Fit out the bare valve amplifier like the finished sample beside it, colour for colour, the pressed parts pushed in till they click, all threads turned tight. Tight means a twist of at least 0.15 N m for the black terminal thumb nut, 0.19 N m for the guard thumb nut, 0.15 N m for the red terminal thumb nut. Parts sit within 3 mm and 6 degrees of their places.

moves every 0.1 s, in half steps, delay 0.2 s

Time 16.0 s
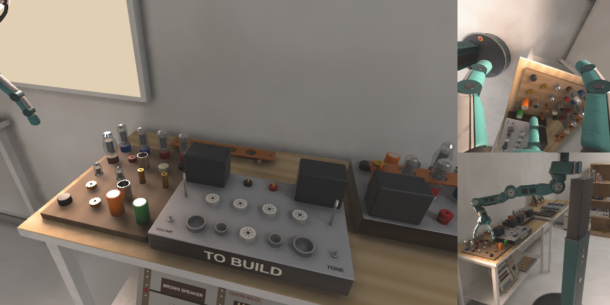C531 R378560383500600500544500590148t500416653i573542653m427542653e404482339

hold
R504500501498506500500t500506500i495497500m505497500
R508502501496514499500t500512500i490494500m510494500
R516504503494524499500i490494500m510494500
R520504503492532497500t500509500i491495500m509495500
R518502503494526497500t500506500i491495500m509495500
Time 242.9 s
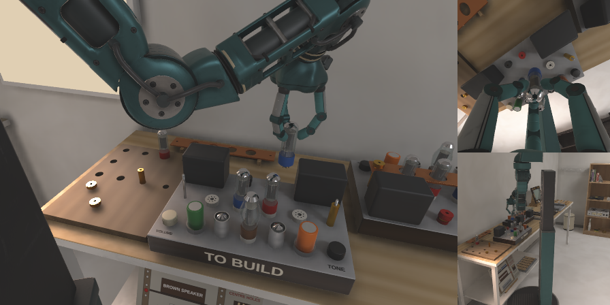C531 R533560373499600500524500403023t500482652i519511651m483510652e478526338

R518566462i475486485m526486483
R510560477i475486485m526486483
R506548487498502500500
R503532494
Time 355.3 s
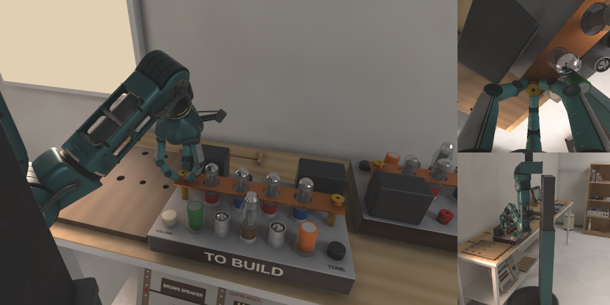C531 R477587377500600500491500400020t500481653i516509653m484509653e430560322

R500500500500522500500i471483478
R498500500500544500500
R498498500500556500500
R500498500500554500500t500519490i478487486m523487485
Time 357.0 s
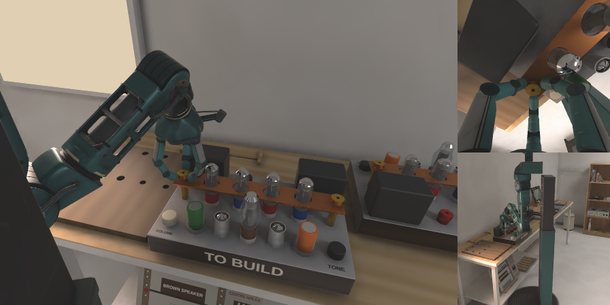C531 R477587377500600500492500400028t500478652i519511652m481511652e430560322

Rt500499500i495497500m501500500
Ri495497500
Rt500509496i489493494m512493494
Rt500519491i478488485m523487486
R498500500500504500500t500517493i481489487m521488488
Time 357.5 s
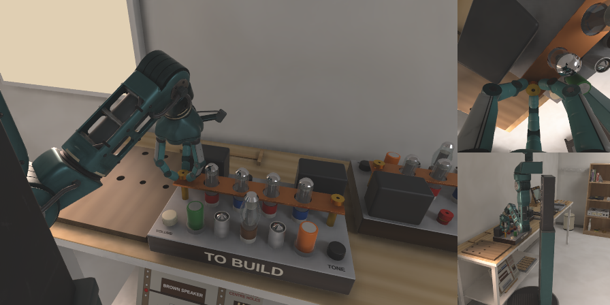C531 R477587377500600500491500400022t500479653i516509654m483510653e430560322

R498500500500524500500t500516493i480489487m521488487
R498500500500544500500t500517492i479488486m523487485
R498500500500556500500t500519490i476486483m526485483
R498500502500554500500t500521488i473485481m528484480
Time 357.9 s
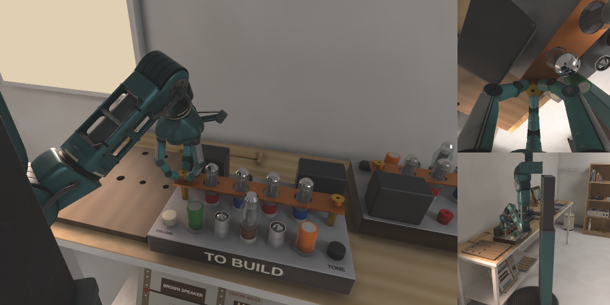C531 R477587377500600500484500401018t500482652i514508652m485509652e430560321

R500498502500534500500t500525486i472484479m530483478
Rm528484479
hold
hold
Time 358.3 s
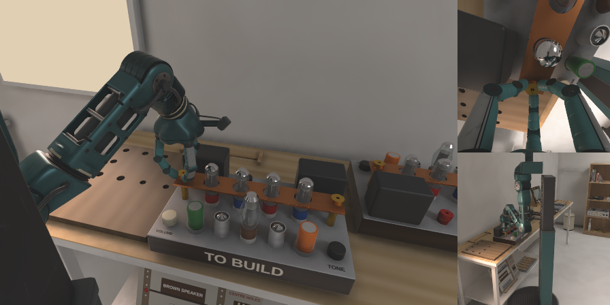C531 R476587377500600500453500412017t500481652i513508652m487508651e428560319

R500500500500500500500
hold
hold
hold
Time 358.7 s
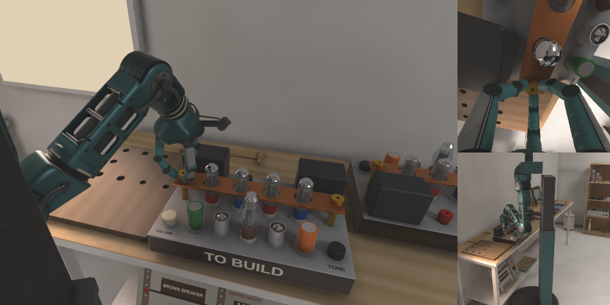C531 R476587377500600500453500412017t500481652i513508652m487508651e428560318

Rt500516492i483490489m518490489
Rt500503499i497498499m503498499
Rt500499500i501500500m499500500
Rt500499500i501501500m499501500
Rt500499499i501501499m499501499
Rt500498499i502501499m498501499
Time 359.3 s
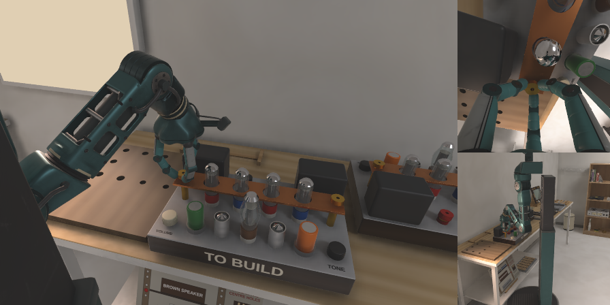C531 R476587377500600500453500412019t500479653i515508652m486508652e428560318

Rt500497500i503501500m498501500
Rm498501500
Rt500500501i502501500m498501500
Rt500501500i502501500m497501500
Ri502501501m498501501
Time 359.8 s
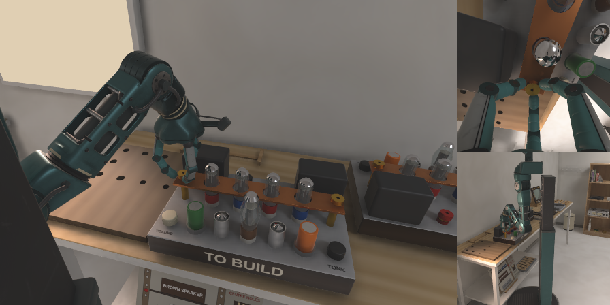C531 R476587377500600500453500412027t500476653i518510652m482510652e428560318

Ri502501501m498501501
hold
R502496500
R502486502500502500500
R504468503
R508448503
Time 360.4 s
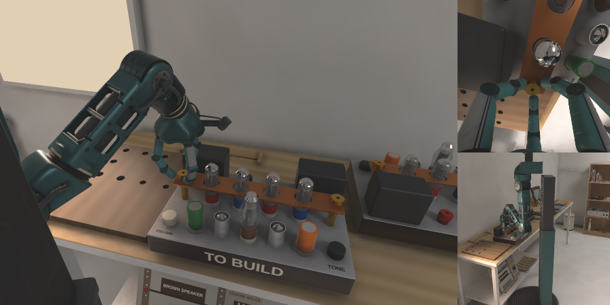C531 R476587377500600500453500412029t500477652i520511652m480511652e428560319

R519434505500498500500t500496500i504502500m496502500
R546432513500494500500t500490500i509505500m491505500
R571436523500494500500t500485500i513508500m487508500
R586442530t500486500i513507500m487507500
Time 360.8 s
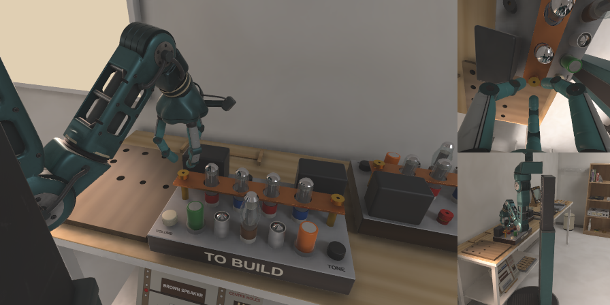C531 R479575378500600500453500412033t500475652i521512652m479512652e434560325

R590450532498502500500
R582456531500504500500
R569462527500504500500
R553470521500504498500
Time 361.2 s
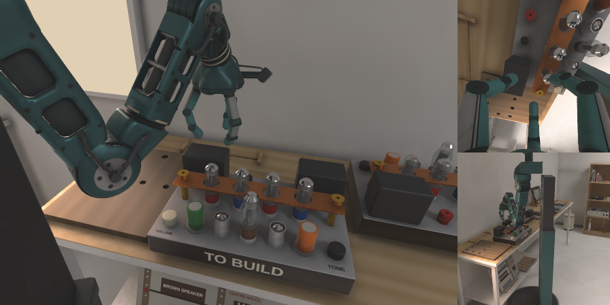C531 R498563384500600500454500411063t500460653i535520653m466520653e453556340

R540478514
R527488510500502500500
R515494506
hold
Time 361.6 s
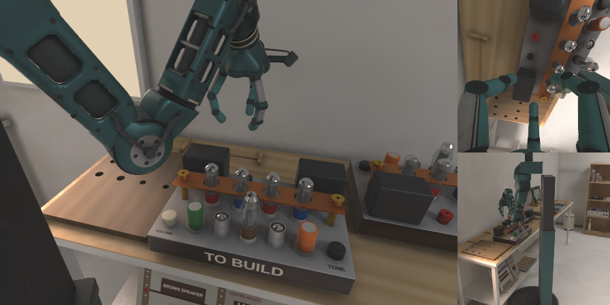C531 R509557388500600500452500412065t500459653i535520653m465520653e465550347

R500498500
hold
hold
hold
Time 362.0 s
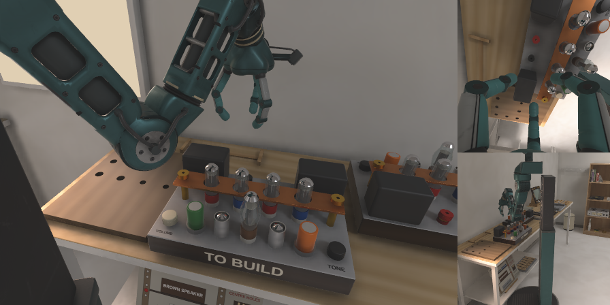C531 R510557389500600500451500413065t500459653i535520653m465520653e467549348

hold
hold
hold
hold
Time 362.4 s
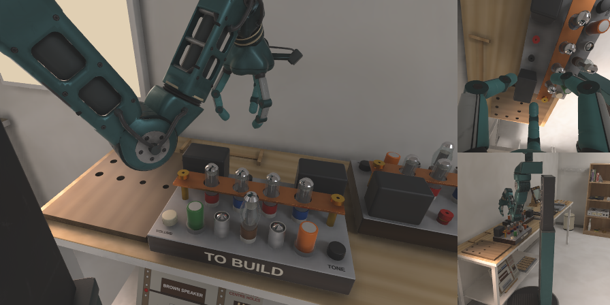C531 R510557389500600500451500413065t500459653i535520653m465520653e467549348

hold
hold
hold
hold
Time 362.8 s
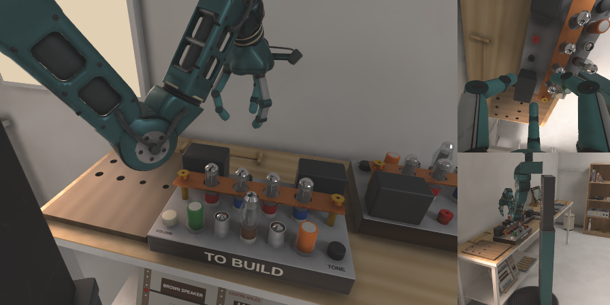C531 R510557389500600500451500413065t500459653i535520653m465520653e467549348

done
